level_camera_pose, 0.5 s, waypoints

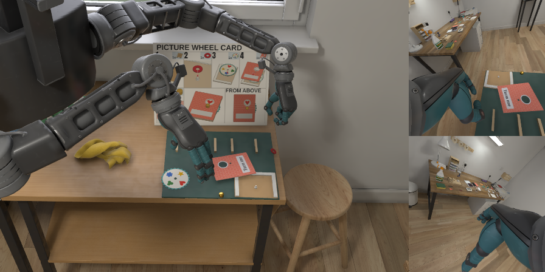R -9 815 764, 0 100 0, 71 0 -71, 96, tips 15 -12 123, 21 106 124, 4 106 125, -13 107 122. L 253 1090 1206, -35 94 0, -52 -19 84, 7, tips 17 -30 104, 18 -62 104, 6 -43 72, -10 -40 64. Base. Camera 1249, 2 70 72, 100 -3 0
R498704441500600500571500429096t500500500i500500500m500500500r500500500 L563773552465594500448481584007t500500500i500500500m500500500r500500500 B500500500

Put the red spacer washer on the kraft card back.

L568804553457590501455478586017t500505502i499492504m500500502r500500502
